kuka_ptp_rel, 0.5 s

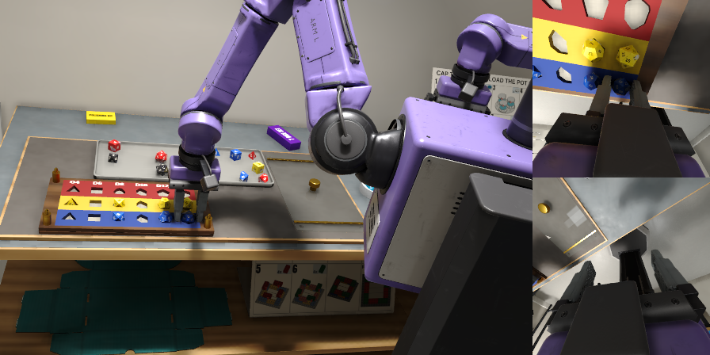R joints 120 19 86 108 86 105 -126, 357 19 1114, 0 0 -100, 0 -100 0, 94. L joints 150 19 -56 136 58 -22 -81, 202 492 891, 0 0 -100, 35 -94 0, 34. Torso joints 770. Base. Camera -661 319 1519, 86 3 -50, 15 -97 19

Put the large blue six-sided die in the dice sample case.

R: PTP_REL {A1 -0.01, A2 0.10, A3 0.00, A4 0.08, A5 0.00, A6 -0.02, A7 -0.01}
L: PTP_REL {A1 0.09, A2 -6.26, A3 -1.39, A4 1.10, A5 -0.01, A6 -6.07, A7 5.21}
